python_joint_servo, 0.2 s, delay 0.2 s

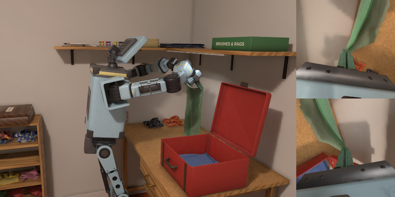R joints 108 25 -80 82 -115 84 -34, 621 -134 469, 63 -1 -78, 78 -1 63, 2. L joints 108 24 -82 81 66 -83 -33, 620 115 464, 63 -1 -78, -78 0 -63, 3. Torso joints 519. Base. Camera -238 -1769 767, 27 94 -21, 96 -27 2
right.servo_j([1.883, 0.443, -1.402, 1.427, -2.006, 1.465, -0.592])
right.gripper.move(0.002)
left.servo_j([1.892, 0.410, -1.430, 1.418, 1.146, -1.443, -0.569])
left.gripper.move(0.003)
torso.move(0.519)
base.move(0.000, 0.000, 0.000)

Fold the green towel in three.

right.servo_j([1.829, 0.455, -1.422, 1.453, -2.028, 1.434, -0.568])
right.gripper.move(0.001)
left.servo_j([1.834, 0.424, -1.446, 1.452, 1.113, -1.419, -0.539])
left.gripper.move(0.000)
